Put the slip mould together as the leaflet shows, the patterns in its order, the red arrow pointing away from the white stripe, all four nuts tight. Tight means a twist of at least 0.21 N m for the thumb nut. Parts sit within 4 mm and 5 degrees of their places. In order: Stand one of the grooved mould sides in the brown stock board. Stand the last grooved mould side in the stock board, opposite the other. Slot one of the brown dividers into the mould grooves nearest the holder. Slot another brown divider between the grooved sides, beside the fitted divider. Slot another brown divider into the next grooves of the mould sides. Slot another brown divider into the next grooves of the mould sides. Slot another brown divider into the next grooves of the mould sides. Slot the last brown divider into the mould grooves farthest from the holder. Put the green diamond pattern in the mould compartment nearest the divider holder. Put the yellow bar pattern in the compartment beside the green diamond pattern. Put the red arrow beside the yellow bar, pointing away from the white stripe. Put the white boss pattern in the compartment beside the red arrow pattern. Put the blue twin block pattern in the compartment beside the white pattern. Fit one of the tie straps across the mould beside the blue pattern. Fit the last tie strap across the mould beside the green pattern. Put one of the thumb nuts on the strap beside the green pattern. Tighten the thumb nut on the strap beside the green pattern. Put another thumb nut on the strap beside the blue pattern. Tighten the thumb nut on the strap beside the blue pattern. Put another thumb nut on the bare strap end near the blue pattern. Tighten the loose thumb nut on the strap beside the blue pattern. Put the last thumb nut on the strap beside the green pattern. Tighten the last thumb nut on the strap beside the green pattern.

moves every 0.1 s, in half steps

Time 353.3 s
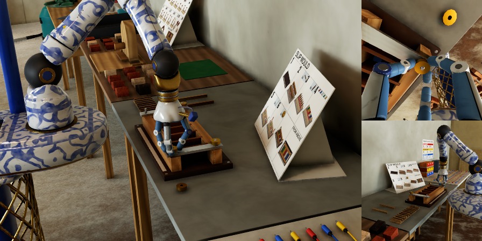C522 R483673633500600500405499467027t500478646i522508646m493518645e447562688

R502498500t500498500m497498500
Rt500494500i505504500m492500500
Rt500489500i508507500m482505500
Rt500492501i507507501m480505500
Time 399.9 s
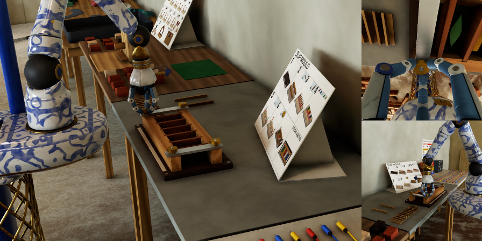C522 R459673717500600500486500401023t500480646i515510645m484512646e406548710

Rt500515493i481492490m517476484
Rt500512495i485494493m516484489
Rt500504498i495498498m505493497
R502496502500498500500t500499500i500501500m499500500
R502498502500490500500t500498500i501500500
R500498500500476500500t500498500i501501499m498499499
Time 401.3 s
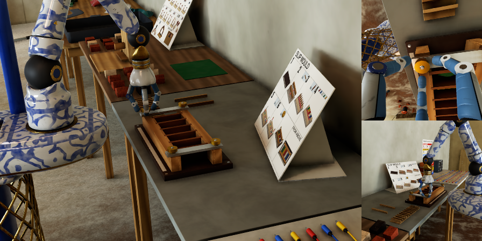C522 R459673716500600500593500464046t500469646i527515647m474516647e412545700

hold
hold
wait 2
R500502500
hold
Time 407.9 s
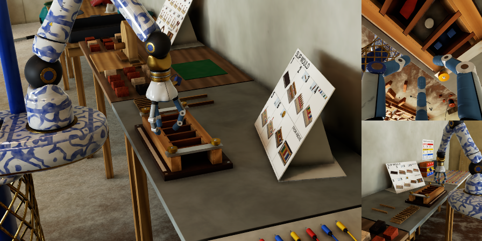C522 R477664652499600501548501412049t500467647i528516646m472516646e428547682

R530504406
R521506433
R511508459
R505506481
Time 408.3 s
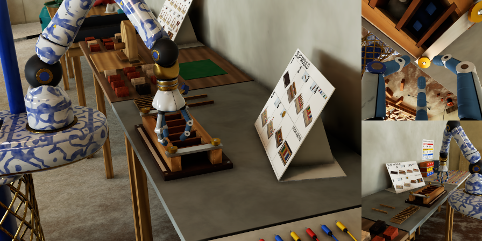C522 R483665634499600501548501412049t500467647i528516646m472516646e436551676

hold
hold
hold
R498514498498500498500
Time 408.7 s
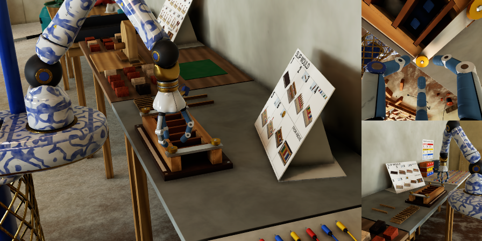C522 R483666633500600500548500412049t500467647i528516646m472516646e437552676

R499530496
R499534496
R500530498
R498518500
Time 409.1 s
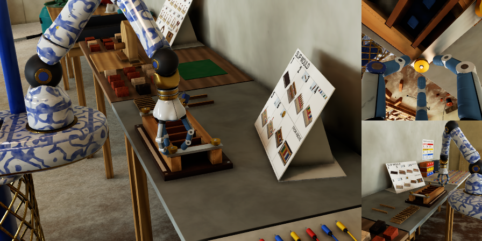C522 R483672632501600500548499412049t500467647i528516646m472516646e440554675

hold
hold
hold
R500500500500502500500t500503499i498499500m502499500
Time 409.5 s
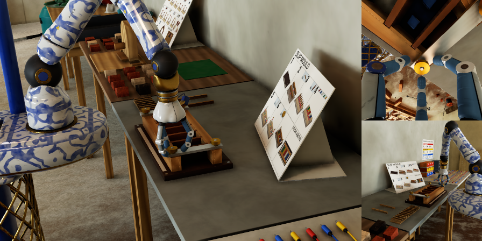C522 R483673632501600500548499412049t500467647i528516646m472516646e440554674

Rt500509499i494496500m507496500
R500500500500502500500t500512500i490495500m510494500
R500500500500502500500t500511500i490495500m510494500
R500498500500504500500t500502500i496498499m504498499
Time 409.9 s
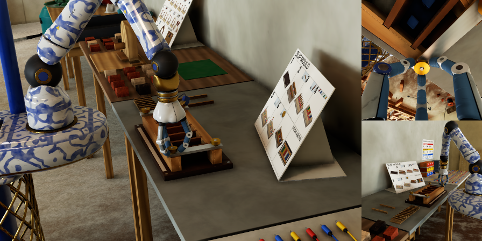C522 R483673632501600500547499411030t500478647i520512646m480511647e440554675

R500498500500504500500t500509495i488493494m513493493
R502500500500508500500t500517491i480488488m521488487
R500500498500518500500t500515493i482489490m517490491
R500498498500546500500i482490490m516491491
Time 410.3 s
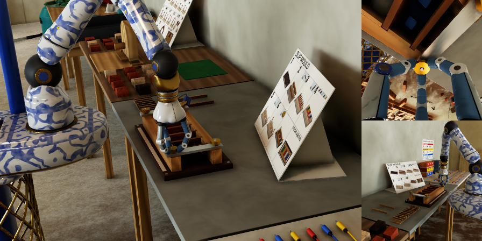C522 R483673633501600500542499409023t500480645i518510645m484509644e441555675

R502498500500568500500t500517492i479489488m518489489
R502498500498552500500t500520490i475490485m520486487
Rt500514493i480496490m514486491
Rt500515493i478497490m514484490
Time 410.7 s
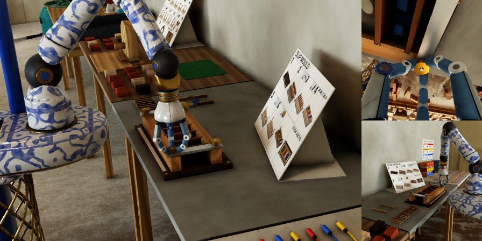C522 R483673633500600499508499400022t500481645i519505645m486513645e442556678

Rt500517491i475496487m517481487
R498498498500506498500t500520489i471494483m521479483
R498498498500530498500m521478483
R500498498500552500500i470495483m520478483
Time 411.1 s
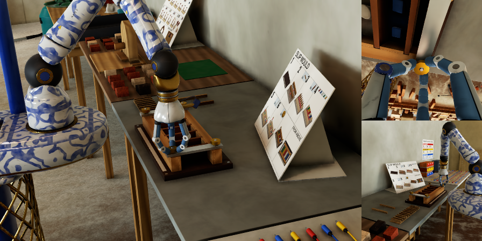C522 R483673633501600499495499400022t500481645i519504644m487513644e442556679

R500498498500542500500i470497483m519477483
Ri469500484m518474483
Ri469501484m517472482
hold
Rt500516492i475498488m516478486
Rt500505498i492499497m506493497
Rt500499500i501500500m499500500
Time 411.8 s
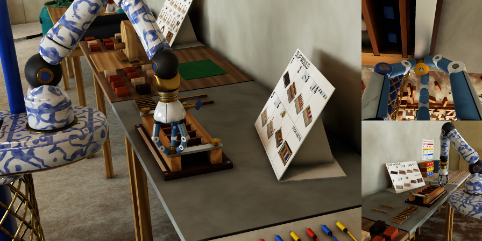C522 R483673633501600499483499402024t500479645i520502645m488515645e443557680

Rt500499500i501501500m499500500
Rt500499500i500502500m498501500
Rt500499500i501502500m498501500
Rt500495499i504505500m493502500
Rt500489500i508510501m488502501
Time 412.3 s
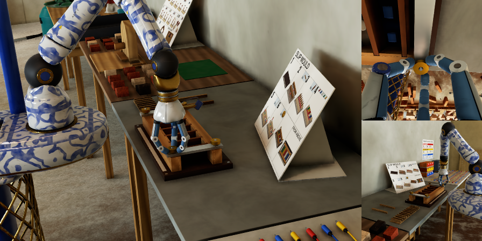C522 R483673632501600499482499402031t500476646i522505645m485517645e443557680

Ri507510502m488501502
Rt500495501
Ri502504501m495500501
Rm498499500
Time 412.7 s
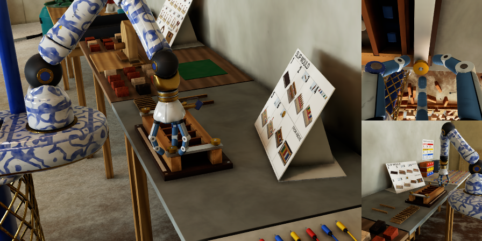C522 R483673632501600499482499402050t500467646i529516647m472517646e443557680

hold
R500498500i500501500m499500500
Rm499500500
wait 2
R498476500t500494500i505503500m495503500e490494509
R498450500t500488500i510506500m490506500
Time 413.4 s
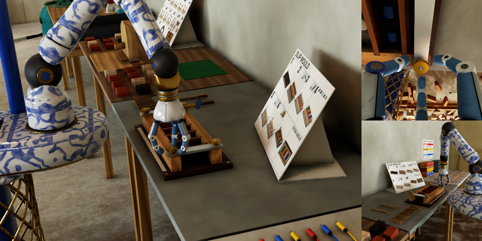C522 R483671632501600499482499402052t500466646i530517647m470517646e442556681

R500420502t500484500i514508500m486508500
R500402500t500483500i515509500m485509500
R500396500t500484500i515509500m485508500
R500402500
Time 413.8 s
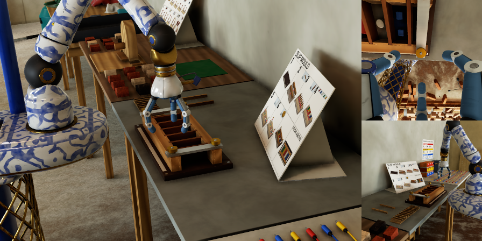C522 R483652632502600499482499402092t500445647i547527647m454527647e431549683

R502424500
R502450500
R502476500
R500492500
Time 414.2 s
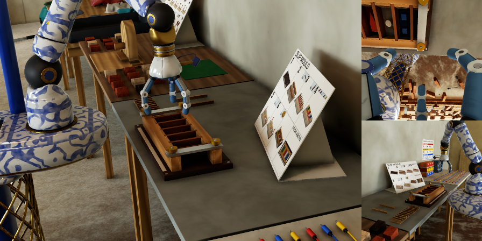C522 R483640632501600499482499402104t500440646i552530647m448529647e425546682

hold
R500500500
hold
hold
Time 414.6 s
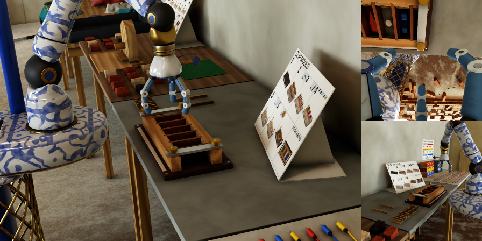C522 R483640632501600499482499402104t500440646i552530647m448529647e426546682

hold
hold
hold
hold
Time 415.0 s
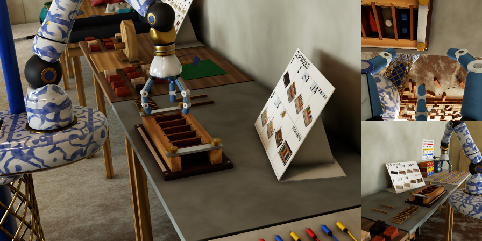C522 R483640632501600499482499402104t500440646i552530647m448529647e426546682

done
